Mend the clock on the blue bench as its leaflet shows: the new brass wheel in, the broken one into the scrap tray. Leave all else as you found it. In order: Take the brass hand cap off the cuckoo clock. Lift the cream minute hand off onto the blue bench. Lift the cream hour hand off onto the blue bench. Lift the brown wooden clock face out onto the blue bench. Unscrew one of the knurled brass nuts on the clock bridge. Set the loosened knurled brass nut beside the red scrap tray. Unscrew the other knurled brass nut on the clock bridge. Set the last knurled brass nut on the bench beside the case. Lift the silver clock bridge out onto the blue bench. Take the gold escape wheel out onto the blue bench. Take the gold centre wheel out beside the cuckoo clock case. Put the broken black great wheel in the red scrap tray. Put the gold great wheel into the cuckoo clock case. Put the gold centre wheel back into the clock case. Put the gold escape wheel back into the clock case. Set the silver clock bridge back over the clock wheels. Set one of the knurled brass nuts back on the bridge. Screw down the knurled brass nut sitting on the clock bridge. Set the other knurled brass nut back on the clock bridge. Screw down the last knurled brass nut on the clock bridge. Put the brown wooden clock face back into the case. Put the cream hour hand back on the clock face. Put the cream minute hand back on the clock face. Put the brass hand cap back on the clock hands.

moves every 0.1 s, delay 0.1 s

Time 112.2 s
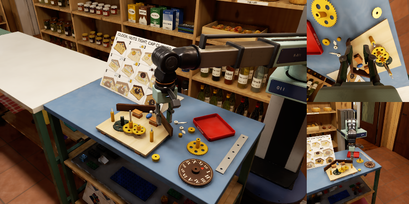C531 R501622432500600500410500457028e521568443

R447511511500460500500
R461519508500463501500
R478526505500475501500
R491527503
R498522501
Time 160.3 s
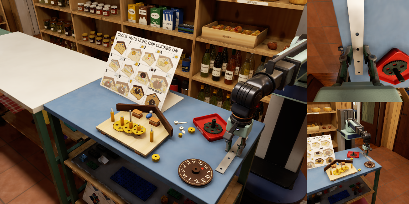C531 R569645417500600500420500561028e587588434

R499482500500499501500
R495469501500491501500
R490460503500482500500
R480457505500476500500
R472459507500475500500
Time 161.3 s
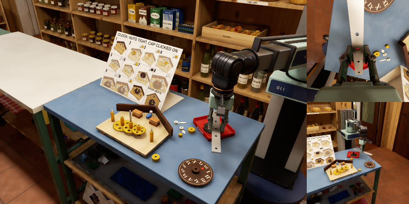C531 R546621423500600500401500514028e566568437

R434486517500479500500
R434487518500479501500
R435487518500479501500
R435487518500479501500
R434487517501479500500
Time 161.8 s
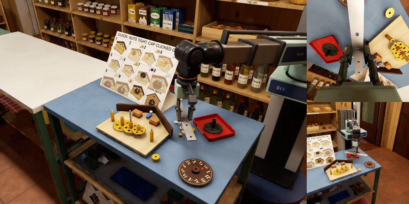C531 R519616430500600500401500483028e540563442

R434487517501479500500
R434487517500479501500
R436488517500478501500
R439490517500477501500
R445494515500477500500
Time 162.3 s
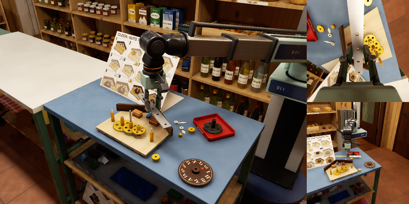C531 R491611437500600500412500453028e514558447

R453498513500476500500
R463503510500476500500
R473507507500476501500
R483510505500480501500
R491511502500485500500
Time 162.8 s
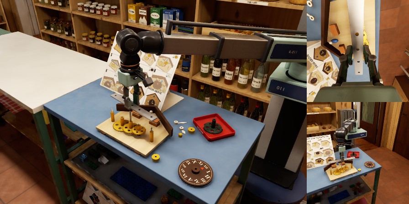C531 R476613442500600500433500426028e499559450

R496508501500491500500
R499504500
hold
hold
hold
R500500500
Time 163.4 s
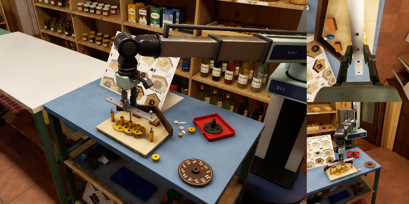C531 R475615442500600500439500421028e498561450

R500502500
R500505500
R500506500
R500506500
R500506500
R500506500
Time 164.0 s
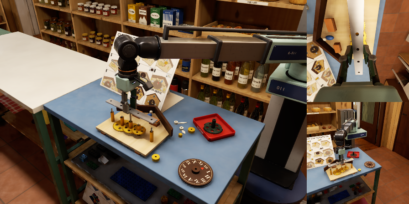C531 R475617442500600500439500421028e498564450

R500506500
R501506500
R501506500
R500506500
R500506500
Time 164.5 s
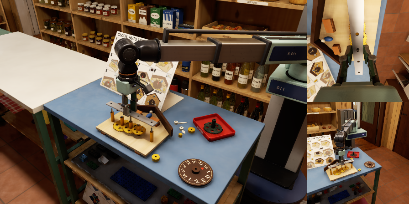C531 R475620442500600500439500421028e499566450

R500506500
R500506500
R500506500
R500506500
R500506500
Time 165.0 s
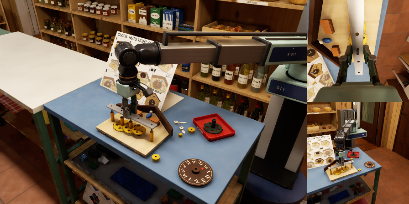C531 R475623442500600500439500421028e499569450

R500506500
R500506500
R500506500
R500506500
R500506500
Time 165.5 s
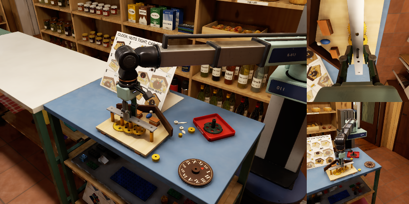C531 R475626442500600500439500421028e498571450

R501505500
R500506500
hold
R500503500
hold
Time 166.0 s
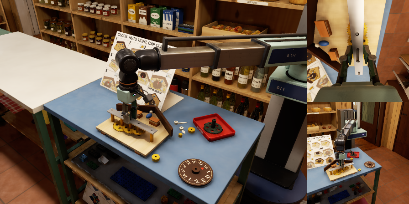C531 R475629442500600500439500421028e499574450

hold
hold
R500501500500500500512
hold
hold
R500500500
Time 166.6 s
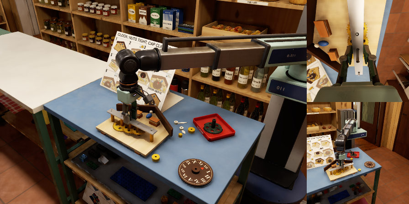C531 R475629442500600500439500421039e499574450

R500498500
R500493500
R501486499
R504479495500498500500
R509476488500497500500
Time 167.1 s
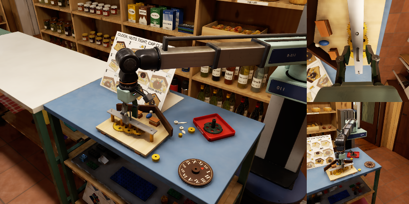C531 R475627442500600500439500421040e499572450

R518481475500496500500
R527489463500495500500
R532497454500495500500
R535501451500496500500
R535503451500496499500
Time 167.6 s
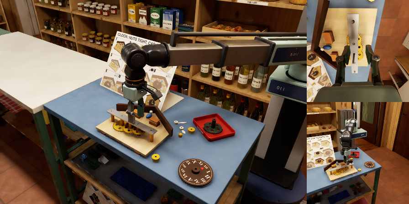C531 R484621429500600500444500417040e509566437

R534506452500496499500
R530515457500496500500
R525526465499496500500
R518537476499497500500
R512543484
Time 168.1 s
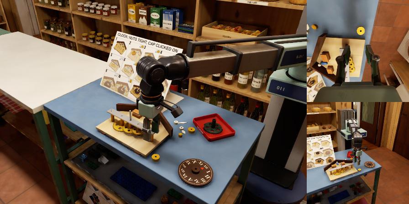C531 R496625412500600501449500414040e518570424

R506538492500498500500
R503529496
R501516499
hold
R500502500
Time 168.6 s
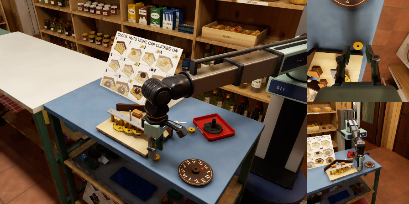C531 R499639408500600500451500413040e521583420

hold
hold
R499507500
R499513500
R499516500
R500513500
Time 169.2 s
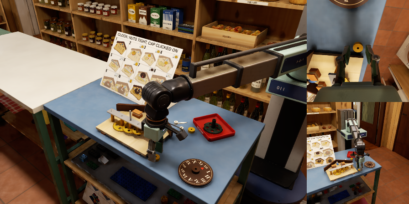C531 R499643408500600500451500413040e521586420

R500509500
hold
hold
R500500500500500500481
hold
hold
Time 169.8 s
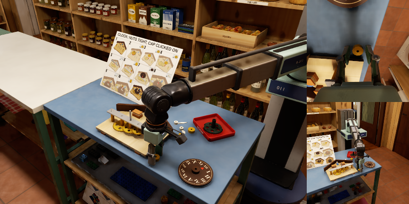C531 R499645408500600500451500413040e521588420

hold
hold
hold
hold
R500500500500500500492
hold
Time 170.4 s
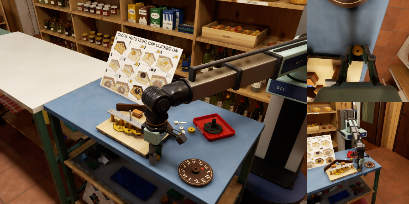C531 R499645408500600500451500413027e521588420

hold
R500492500
R500482500500499500500
R500466503500492500500
R499454507500485500500
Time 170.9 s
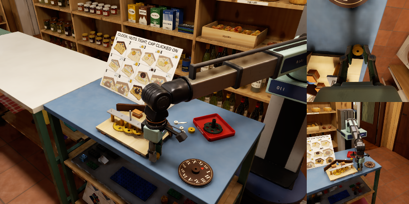C531 R499640408500600500453500412027e521583421

R497450514500479500500
R496453520500477500500
R495461526500476500500
R494469529500476500500
R494476530500476499500
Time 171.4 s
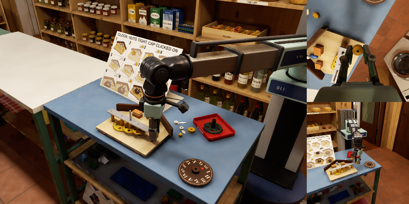C531 R497622416500600500484500401027e519567428

R494483529500476500500
R495494525500476500500
R496505519500477500500
R497513511500482500500
R498515506501488500500
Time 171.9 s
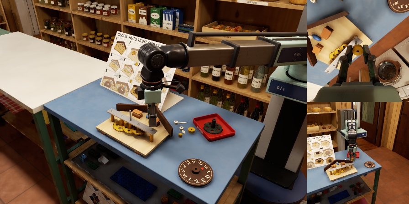C531 R495619425500600500515500401027e518565436

R500511502
R500505501500497500500
hold
R500500500
hold
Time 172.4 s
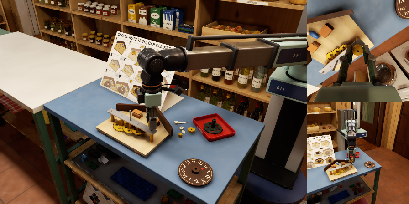C531 R495622426500600500522500403026e518568437

hold
R500501500
R500503500
R500505500
R500506500
R500506500
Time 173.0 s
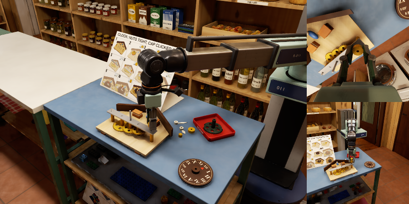C531 R495624426500600500522500403026e518569437

R500506500
R500506500
R500506500
hold
R500502500
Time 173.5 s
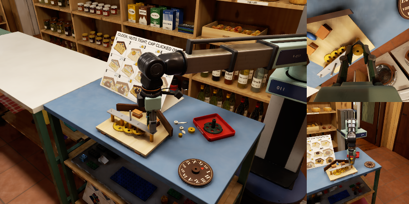C531 R495626426500600500522500403027e518571437

hold
hold
R500501500500525500500
R500501500500550500500
R500501500500569500500
R500501500500575500500
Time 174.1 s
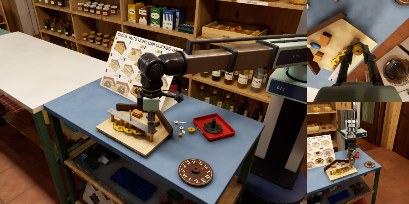C531 R495626426500600500479500402026e518572437

R500501500500576500500
R500501500500577500500
R500501500500577500500
R500501499500578500500
R500501499500578500500
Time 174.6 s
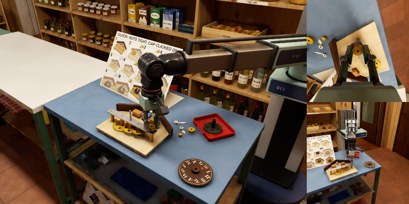C531 R495626426500600500403500476026e518572437

R499501499500578500500
R499501499500577500500
R499501499500577500500
R499501499500577500500
R499501499500577500500
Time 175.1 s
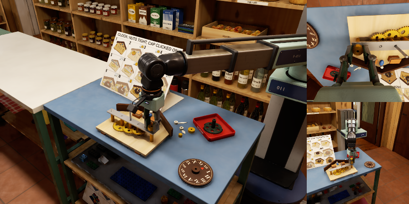C531 R495626426500600500428500569026e518572437

R499501499500578500500
R499501500500578500500
R499501500500578500500
R499501500500577500500
R499501500500577500500
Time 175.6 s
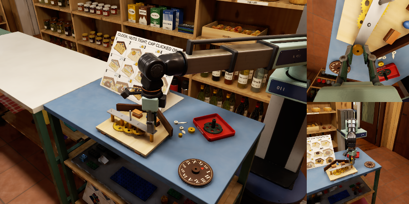C531 R496626426500600500541500591026e518572437

R499501500500577500500
R499501500500578500500
R499501500500578500500
R499501500500578500500
R499501500500577500500
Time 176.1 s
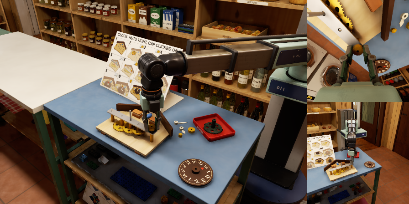C531 R495626426500600500600500502026e518572437

R499501500500577500500
R499501500500573500500
R500501500500553500500
R500501500500529500500
hold
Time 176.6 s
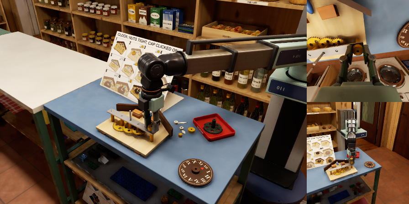C531 R495627426500600500565500424026e518572437

hold
hold
hold
R500501500500495500510
R500501500500488500509
R500501500500467500500
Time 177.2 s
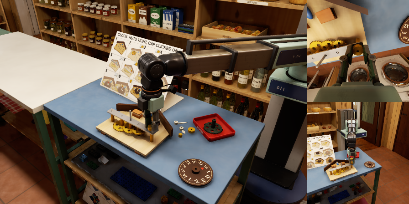C531 R495627426500600500565500424026e518572437

R500501500500447500500
R500500500500432500500
R500499500500426500500
R500500500500424500500
R500500500500424500500
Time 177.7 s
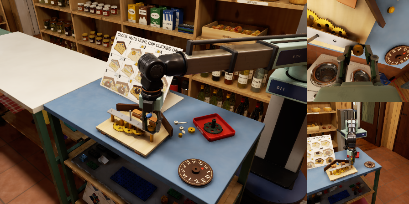C531 R495627426500600500600500495036e518572437

R500500500500424500500
R500500500500424500500
R500500500500424500500
R500500500500424500500
R500500500500424500500
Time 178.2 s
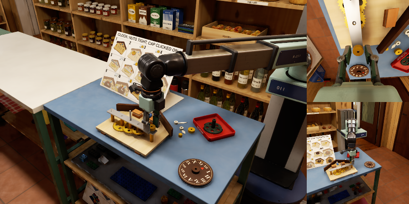C531 R495627426500600500559500581036e518572437

R500500500500424500500
R500500500500423500500
R500500500500423500500
R500500500500424500500
R500500500500424500500
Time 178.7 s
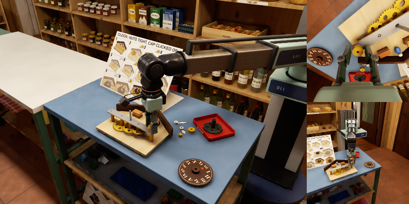C531 R495627426500600500445500583036e518572437

R500500500500424500500
R500500500500424500500
R500500500500424500500
R500500500500423501500
R500500500500423501500
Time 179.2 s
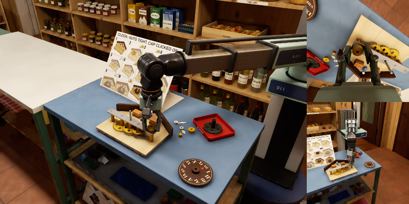C531 R495627426500600500400500499036e517572437

R500500500500424500500
R500500500500424500500
R500500500500424500500
R500500500500424500500
R500500500500428500485
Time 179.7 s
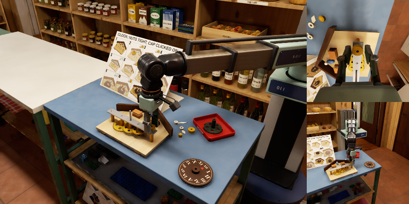C531 R495627426500600500466500406036e518572437

R500500500500448500500
R500500500500471500500
hold
hold
R500500500500500500492
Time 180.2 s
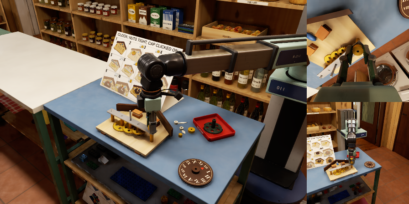C531 R495627426500600500522500403027e518572437

hold
hold
R500500500500525500500
R500500500500550500500
R500500500500569500500
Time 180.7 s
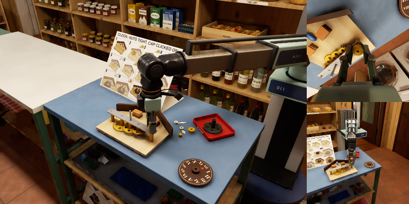C531 R495627426500600500516500401027e518572437

R500500500500575500500
R500500500500576500500
R500500500500577500500
R500500499500577500500
R500500499500577500500
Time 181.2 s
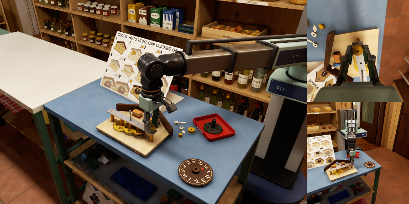C531 R495627426500600500416500445027e518572437

R500500499500577500500
R499500499500578500500
R499500499500578500500
R499500499500578500500
R499500499500577500500
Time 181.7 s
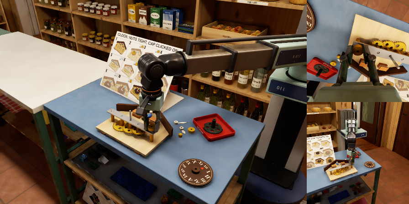C531 R495627426500600500414500552027e518572437

R499500499500577500500
R499500499500577500500
R499500499500578500500
R499500500500578500500
R498500500500578500500
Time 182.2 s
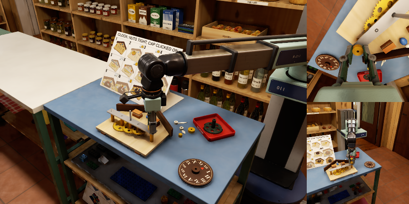C531 R496627426500600500498500600027e518572437

R499500500500577500500
R499500500501577500500
R499500500501577500500
R499500500500578500500
R499500501500578500500
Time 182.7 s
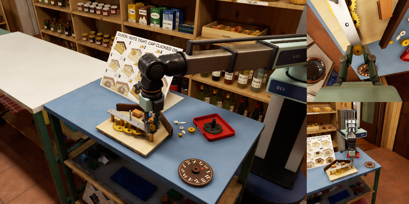C531 R495627426500600500594500535027e518572437

R499500501500578500500
R499500501500577500500
R500500501500573500500
R500500500500553500500
hold
